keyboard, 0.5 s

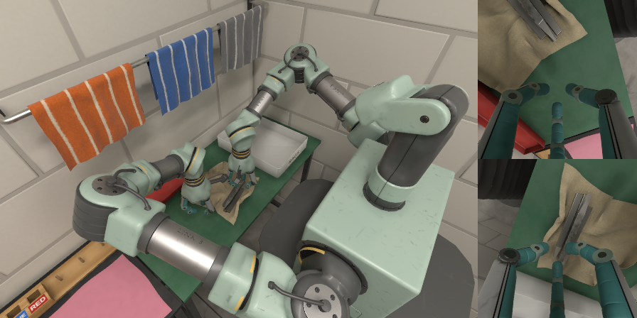R -8 728 589, 0 100 0, -78 0 63, 30, tips 0 -23 147, 20 11 147, -20 12 147. L -147 724 478, -1 100 0, 78 1 -62, 29, tips 0 23 146, 20 -11 147, -20 -11 147. Base. Camera 1625, -2 72 70, 100 3 0

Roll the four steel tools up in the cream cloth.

R> d4 f1 s11 k1 q2 l1 z59 thumb 0 -33 1 index 29 17 0 middle -29 17 0 L> a4 r4 s8 q8 z20 thumb 0 10 0 index 9 -5 0 middle -9 -5 0
